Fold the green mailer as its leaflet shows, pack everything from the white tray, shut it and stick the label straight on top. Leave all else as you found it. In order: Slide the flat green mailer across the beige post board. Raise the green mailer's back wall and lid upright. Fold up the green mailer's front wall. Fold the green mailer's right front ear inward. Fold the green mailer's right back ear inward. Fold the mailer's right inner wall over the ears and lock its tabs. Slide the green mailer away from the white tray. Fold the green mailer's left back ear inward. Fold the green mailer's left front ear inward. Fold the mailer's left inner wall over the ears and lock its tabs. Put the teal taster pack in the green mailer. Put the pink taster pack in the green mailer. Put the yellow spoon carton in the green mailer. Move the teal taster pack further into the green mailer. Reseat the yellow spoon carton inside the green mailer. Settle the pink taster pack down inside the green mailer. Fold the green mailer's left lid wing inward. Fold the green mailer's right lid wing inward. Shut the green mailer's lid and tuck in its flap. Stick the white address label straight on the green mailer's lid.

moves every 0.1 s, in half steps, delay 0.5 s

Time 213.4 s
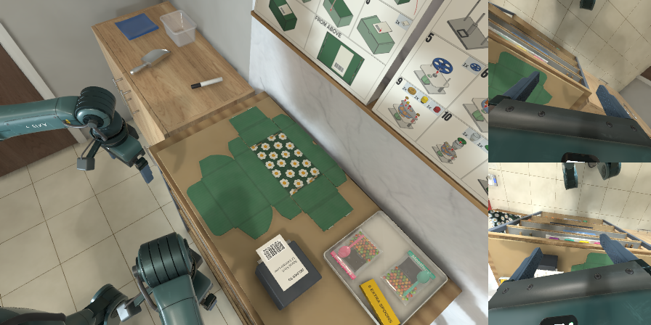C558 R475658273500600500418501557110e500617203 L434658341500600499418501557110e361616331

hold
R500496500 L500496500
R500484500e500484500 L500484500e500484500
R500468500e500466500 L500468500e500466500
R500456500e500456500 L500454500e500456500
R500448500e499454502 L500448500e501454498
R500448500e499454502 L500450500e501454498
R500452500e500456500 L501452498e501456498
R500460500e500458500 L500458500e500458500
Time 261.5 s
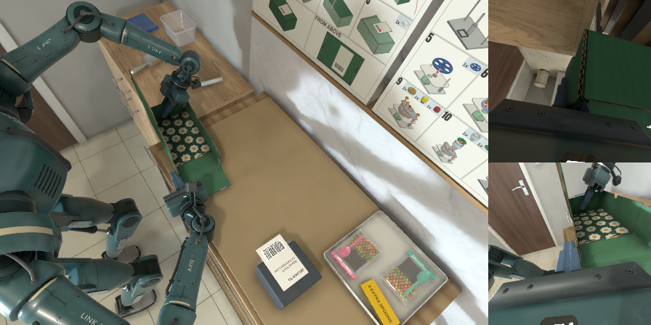C558 R450690357451521584586500550000e464653240 L432696418447579469551500414009e393622438

R489500527
R483500531500500500505
R481500532
R481500530500500500491
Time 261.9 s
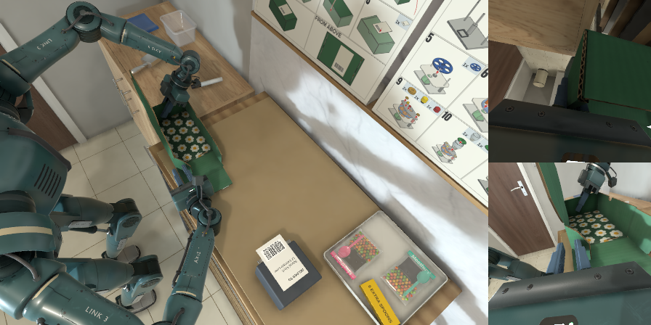C558 R454690361450521584586500551024e466655245 L433696418447579468552500414009e393622438

R482500524
R480500520500500500489
R482500516
R485500515500500500485
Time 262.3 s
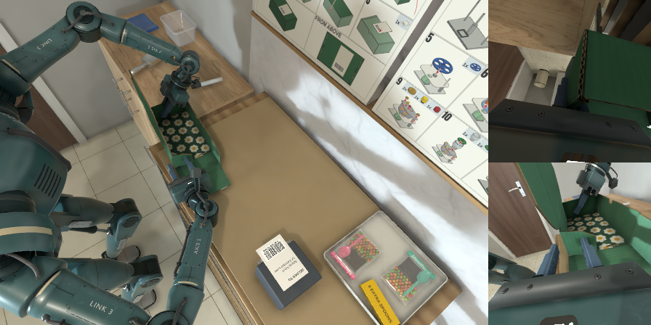C558 R452690367451521585586500550043e468656249 L432696418447579469550500414009e393622438

R487500511
R489500509
hold
hold
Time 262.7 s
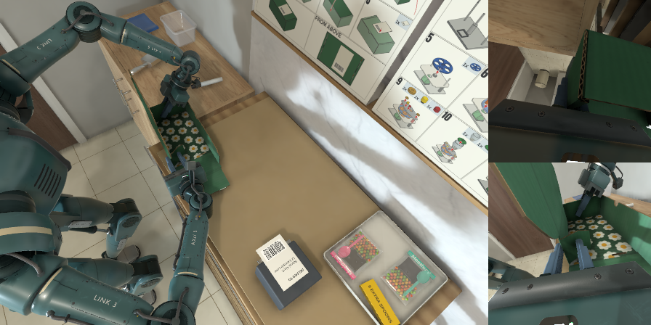C558 R448690372451521585587500550024e469657253 L432696418447579469550500413009e393622438

hold
R527496466500500500514e497484474
R556490435498500500506
R579494431490500495500
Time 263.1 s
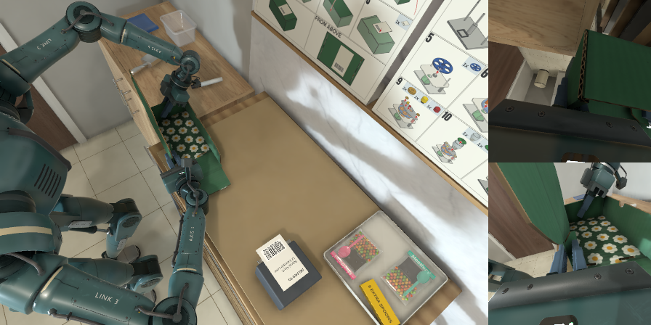C558 R446690374451521585587500550011e469658255 L432696418447579469551500414009e393622438

R585502452485500491487
R591508473481500488500
R598512487479500488492
R598510509485500492500
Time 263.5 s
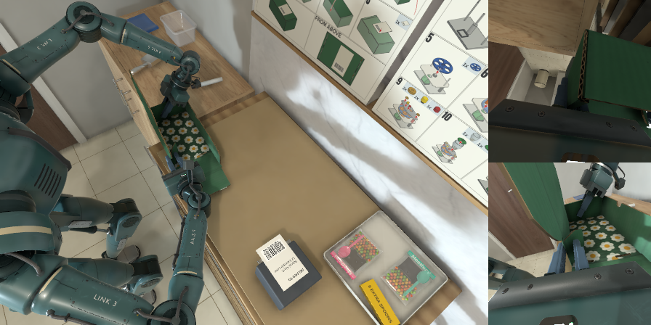C558 R449690370451521585587500550021e469657253 L432696418447579469550500414009e393622438

R596508529490500495500e524492569
R594508543e522500584
R582506550
R539504550
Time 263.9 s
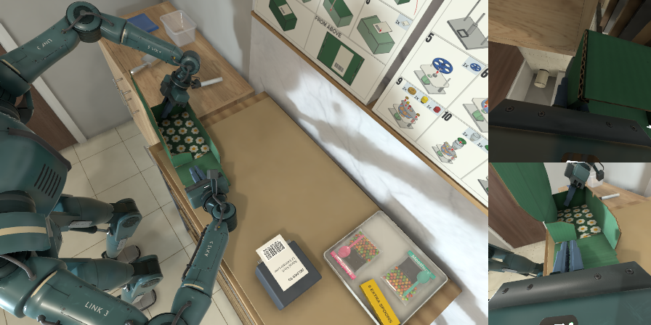C558 R468690361453534581587500550000e469649248 L432696418447579469550500414009e393622438

R493502548
R474500544
R472500536
R471500513
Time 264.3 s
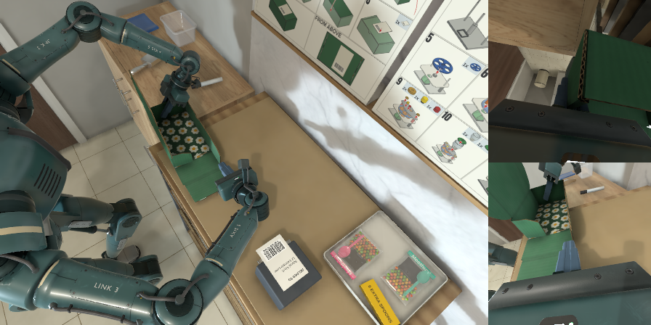C558 R489692367454540579586500551000e474647261 L432696418447579469550500414009e393622438

R469500493500500500513
R473500487
R478500494500500500532
R482502504
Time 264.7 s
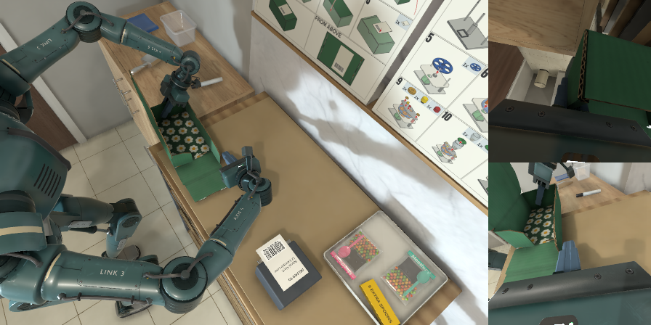C558 R488692377454540579586500551000e475649272 L432696418447579469551500414009e393622438

R481502512500500500527
R480500522
R477500528
R479500532e504494524
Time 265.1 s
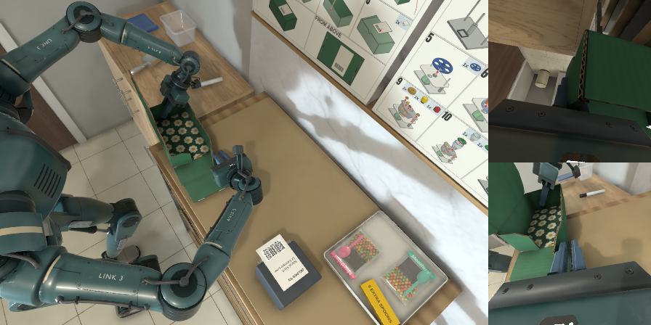C558 R482692376454540579587500550014e475648269 L432696418447579469549500413009e393622438

R481500532500500500491 L502500500
R483500533
R485500529500500500481
R491500527
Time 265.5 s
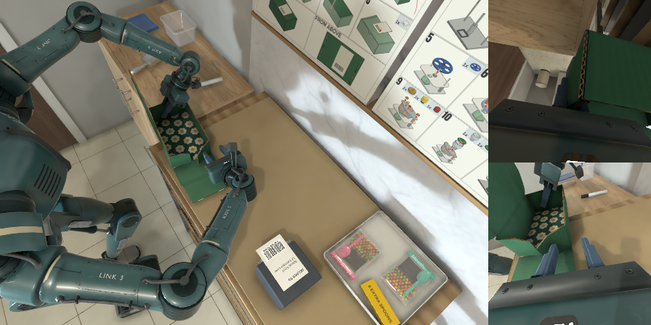C558 R478692380454540579587500550046e475649269 L432696418447579469550500413009e393622438

R496500524500500500483
R496500520
R500500516
hold
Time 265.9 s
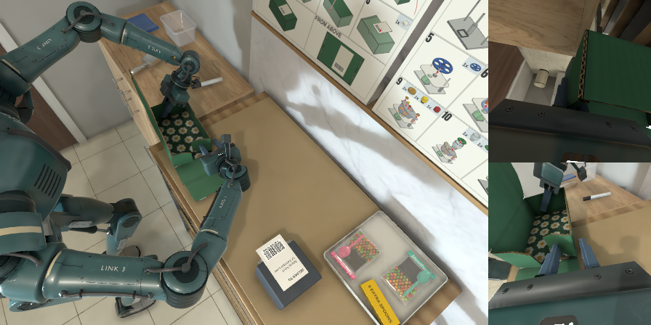C558 R474692386454541579586500550033e475648274 L432696418447579469551500414009e393622438

hold
R500500500
hold
R503498494500500500514
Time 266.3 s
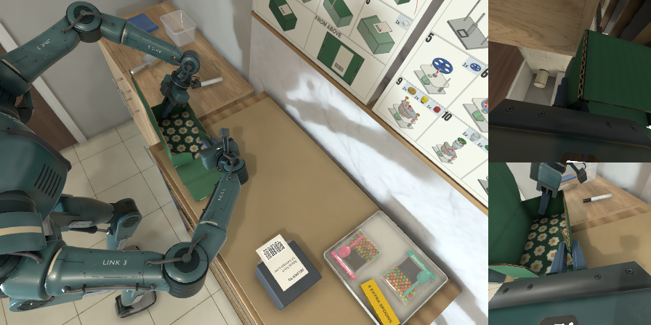C558 R473692391454541579586500550011e475649279 L433696418447579469551500414009e393622438

R516494459
R532486421498500500508
R534480401496500498500
R524474398492500495489e494458413
R516470399489500493500
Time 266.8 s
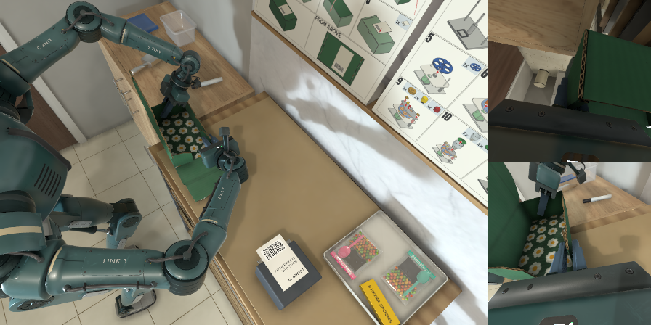C558 R473692392454541579586500550011e475649280 L433696418447579469551500414009e393622438

R514466399487500493493 L500502502500500500500
R512468399485500492500 L500502502496500498500
R514474399485500492495 L500500502492500495500
R517506409488498495500 L498498502490500495500
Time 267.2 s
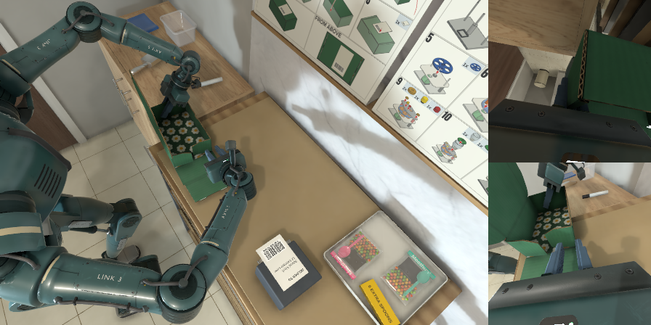C558 R479689375455543578587500550019e475646268 L433696418447579469551500414009e393622438

R519542427492498497500 L500498502490500495500
R512576461e495522491 L500498502490500495500
R501588492e505526513 L500498502490500495500
R497560506 L500500502494500495500
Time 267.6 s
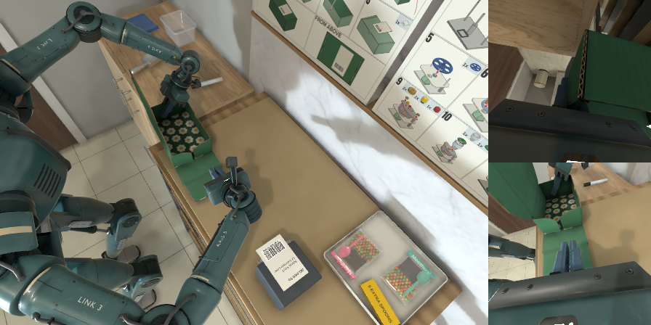C558 R482682353458553574587500549000e471636250 L432697418448579467551498414009e393622438

R500522504
R500502500500500498500
hold
R498498504
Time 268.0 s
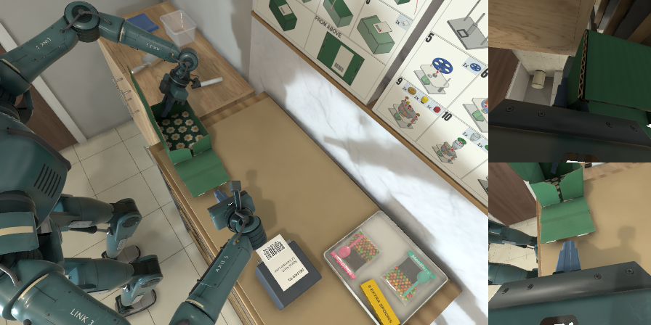C558 R485693341459557571587500550000e468637242 L432696419451578462550490414009e391623440

R490498517
R483500533
R480500540
R480500540
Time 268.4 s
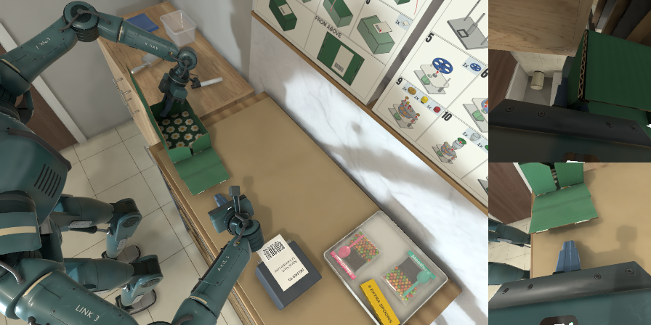C558 R484698341459557571586500550000e469639244 L432696419452578461550488414009e390624441

R483498531 L500500498502500502500
R490494517498502502500 L500500498504500502500
R493478509489510509500 L500500498508500505500
R493460511479518514500 L500500498510500505500
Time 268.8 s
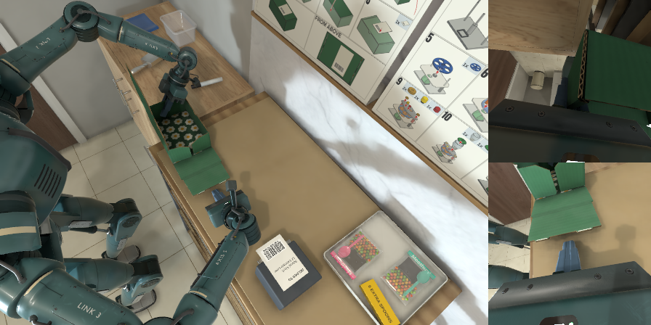C558 R482698345459557571586500550000e469640245 L432696419452578461550488414009e390624441

R491448515474522518500 L500500498510500505500
R490444521474524518500 L502500498510500505500
R485446527474524518500e505436527 L500502500508502505500
R481450532474524518500 L500502500506502505500
